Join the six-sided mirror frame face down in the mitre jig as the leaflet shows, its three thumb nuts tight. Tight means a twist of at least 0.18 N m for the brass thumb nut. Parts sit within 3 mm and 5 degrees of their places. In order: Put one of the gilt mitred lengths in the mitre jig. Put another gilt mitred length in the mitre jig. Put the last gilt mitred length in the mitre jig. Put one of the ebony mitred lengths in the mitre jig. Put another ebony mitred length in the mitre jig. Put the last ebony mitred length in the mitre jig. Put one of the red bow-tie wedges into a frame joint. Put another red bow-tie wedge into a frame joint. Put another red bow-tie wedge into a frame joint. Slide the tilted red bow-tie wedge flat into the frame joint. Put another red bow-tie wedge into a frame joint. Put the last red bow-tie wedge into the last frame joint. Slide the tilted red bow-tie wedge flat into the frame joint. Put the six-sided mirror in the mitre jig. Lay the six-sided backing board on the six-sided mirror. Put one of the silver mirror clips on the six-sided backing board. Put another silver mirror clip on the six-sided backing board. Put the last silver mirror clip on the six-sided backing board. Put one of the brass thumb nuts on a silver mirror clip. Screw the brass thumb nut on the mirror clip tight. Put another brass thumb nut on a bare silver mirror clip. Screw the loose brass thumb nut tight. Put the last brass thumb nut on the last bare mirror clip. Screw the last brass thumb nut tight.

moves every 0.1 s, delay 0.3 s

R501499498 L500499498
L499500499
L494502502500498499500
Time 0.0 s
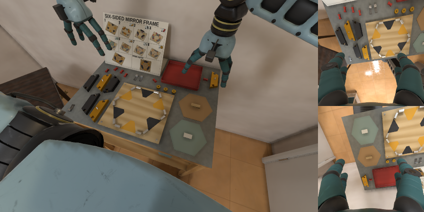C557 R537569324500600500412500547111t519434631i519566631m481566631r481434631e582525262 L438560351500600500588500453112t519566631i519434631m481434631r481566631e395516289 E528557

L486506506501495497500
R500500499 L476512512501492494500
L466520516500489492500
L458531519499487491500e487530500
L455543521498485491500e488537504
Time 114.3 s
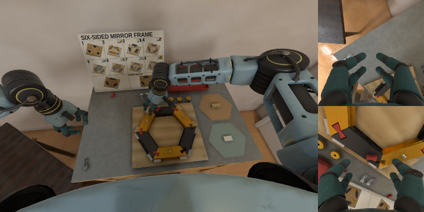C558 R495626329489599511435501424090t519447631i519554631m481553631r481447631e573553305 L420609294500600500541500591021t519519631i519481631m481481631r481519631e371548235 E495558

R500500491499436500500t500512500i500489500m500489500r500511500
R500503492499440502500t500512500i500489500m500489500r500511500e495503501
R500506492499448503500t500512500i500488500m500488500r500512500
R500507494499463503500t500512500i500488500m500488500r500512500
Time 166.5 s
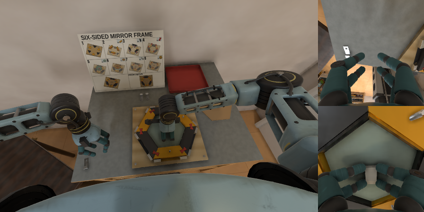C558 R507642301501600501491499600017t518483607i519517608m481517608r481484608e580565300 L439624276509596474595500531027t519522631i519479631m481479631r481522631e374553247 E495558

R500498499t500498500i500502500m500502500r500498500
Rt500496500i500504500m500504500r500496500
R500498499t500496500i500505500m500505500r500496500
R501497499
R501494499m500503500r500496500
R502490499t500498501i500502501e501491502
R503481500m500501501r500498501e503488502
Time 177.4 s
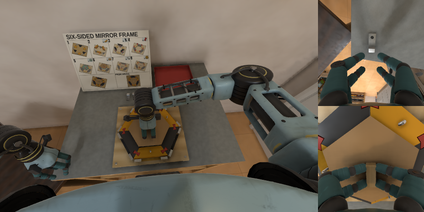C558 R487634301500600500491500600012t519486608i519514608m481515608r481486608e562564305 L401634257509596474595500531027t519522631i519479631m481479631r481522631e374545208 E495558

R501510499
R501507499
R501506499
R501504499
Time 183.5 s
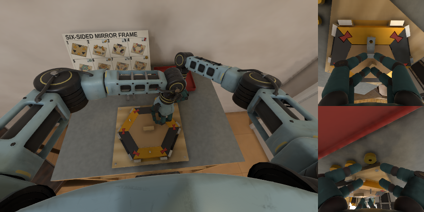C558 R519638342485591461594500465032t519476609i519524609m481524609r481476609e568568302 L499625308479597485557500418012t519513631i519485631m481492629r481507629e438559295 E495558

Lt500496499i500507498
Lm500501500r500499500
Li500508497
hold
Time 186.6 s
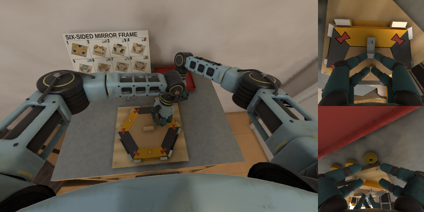C558 R519638342485591461594500465032t519476609i519524609m481524609r481476609e568568302 L499629308479596484559500420012t519513631i519485631m481491629r481508629e438561295 E495558

L499503499
hold
hold
hold
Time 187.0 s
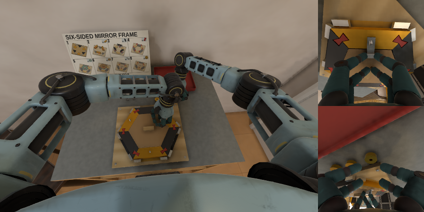C558 R519638342485591461594500465032t519476609i519524609m481524609r481476609e568568302 L499631308479596484559500420012t519513631i519485631m481491629r481508629e439562295 E495558

R500489498t500499501i500502501m500502501r500498501 Lt500498499i500503499
R500479499 Lt500501500i500501500
R500473499 Lt500502500i500498500m500498500r500502500
R500474499 Lt500504500i500496500m500495500r500505500
R500482498 L500499499t500505500i500495500r500506500
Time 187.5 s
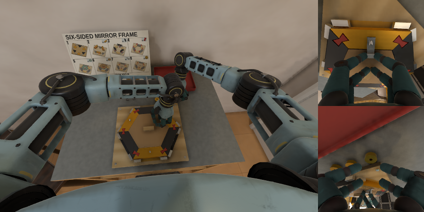C558 R519638342485591461594500465032t519476609i519524609m481524609r481476609e569568302 L499631308479597484559500420012t519513631i519485631m481491629r481508629e439562295 E495558

L500498499t500504500i500497500r500504500
L499494499i500499500m500498501r500504501
L498490499500498500500i500501500m500497501r500504501
L496484502502492501500m500496502r500505502
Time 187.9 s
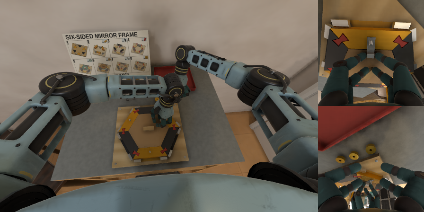C558 R519630342485591461594500465035t519475610i519526610m481526610r481474610e571565302 L499631308479597484559500420019t519517631i519481631m481487629r481511629e438562295 E495558

L492480507505483502500
L486483514510468503500
L480490520513454504500m500498500
L477496524515445504500r500501500
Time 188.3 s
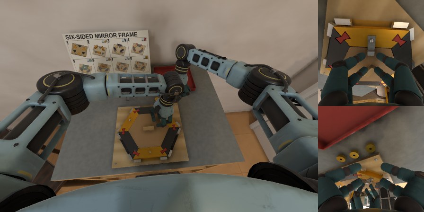C558 R519629342485591461594500465035t519475610i519526610m481526610r481474610e571565302 L498629308479597484562501421022t519519631i519481631m481484630r481516630e438561295 E495558

R499499499 L476499525515442504500m500499500
L475499525515441503500
L475499525514441503500
L475499525514441502500
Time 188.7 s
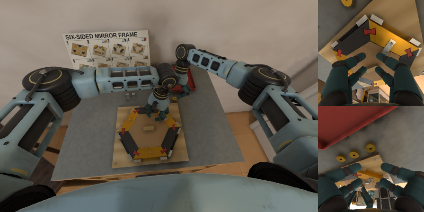C558 R519629342485591461594500465035t519475610i519526610m481526610r481474610e571565302 L493624314482598488590512458022t519519631i519481631m481482631r481518631e432558295 E495558

L476500525514441501500
L476500525513440500500
L476500525513440499500
L475499526512440498500
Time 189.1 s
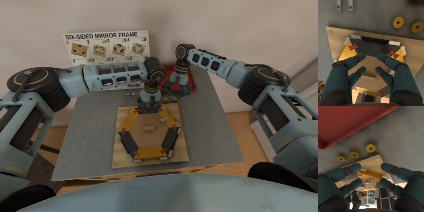C558 R519629342485591461594500465035t519475610i519526610m481526610r481474610e571565302 L485624323485599493594516528022t519519631i519481631m481481631r481518631e425558294 E495558

L475499526512440498500
L475499525511440497500
L476500525510440496500
L476500525510440495500
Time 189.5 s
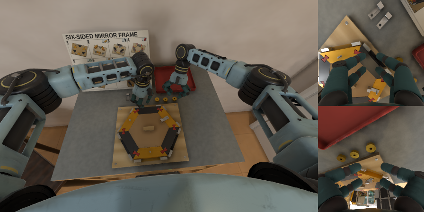C558 R519629342485591461594500465035t519475610i519526610m481526610r481474610e572565302 L477624333489599499552507585022t519519631i519481631m481481631r481519631e419559292 E495558

L476500525510440494500
L476499525509440493500
L475499525508440492500
L475500525508440491500
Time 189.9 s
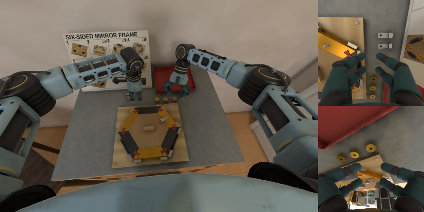C558 R519629342485591461594500465035t519475610i519526610m481526610r481474610e572565302 L469624342492600504484495599022t519519631i519481631m481481631r481519631e415560290 E495558

L475502525507440491500
L476509525507442491500
L479517522506446490500
L485524516505461493500
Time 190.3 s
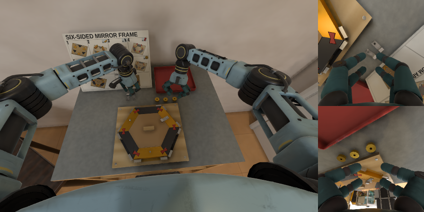C558 R519629342485591461594500465035t519475610i519526610m481526610r481474610e572565302 L461624351496599510423491563022t519519631i519481631m481481631r481519631e412561289 E495558

L491526508503477496500
L497519503
L499510499501497499500
hold
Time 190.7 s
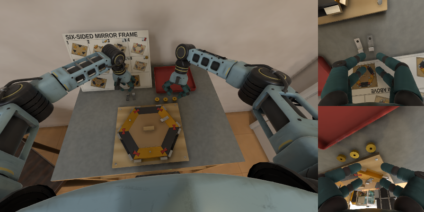C558 R519629342485591461594500465035t519475610i519526610m481526610r481474610e572565302 L453629359499599515400498505022t519519631i519481631m481481631r481519631e411565288 E495558

L500500498
hold
hold
hold
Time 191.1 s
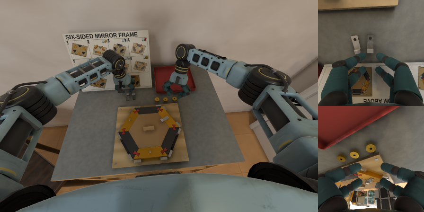C558 R519629342485591461594500465035t519475610i519526610m481526610r481474610e572565302 L452634360500599516400500496022t519519631i519481631m481481631r481519631e412567287 E495558

hold
L501499499
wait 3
L501504498
L501508498
L501510498
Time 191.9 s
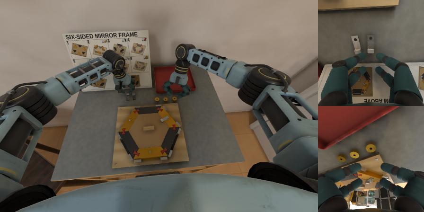C558 R519629342485591461594500465035t519475610i519526610m481526610r481474610e572565302 L453634360500599516400500496022t519519631i519481631m481481631r481519631e412567287 E495558

L501510499
L501509499
L500507499t500495500i500505500m500505500r500495500
L500504499
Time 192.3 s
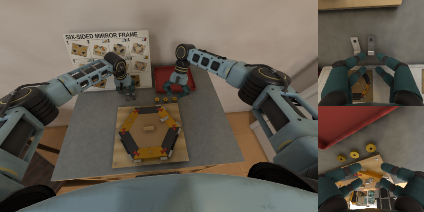C558 R519629342485591461594500465035t519475610i519526610m481526610r481474610e572565302 L453637360500599516400500496022t519519631i519481631m481481631r481519631e413568287 E495558

L500503499t500495500i500505500m500505500
Lt500499500i500501500m500501500r500499500
Lt500494498i500509497m500508497r500492497
Lt500489495i500516492m500515493r500485493
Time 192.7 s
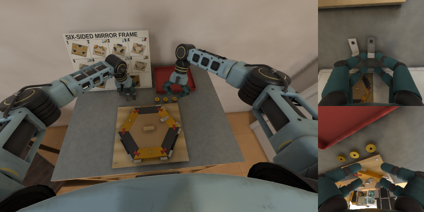C558 R519629342485591461594500465035t519475610i519526610m481526610r481474610e572565302 L453639360500599516400500496015t519515631i519485631m481485631r481515631e414569287 E495558

Lt500486494i500521490m500519491r500481491
Lm500513493r500487493
L500497498i500520491m500512495r500489495
L500487498
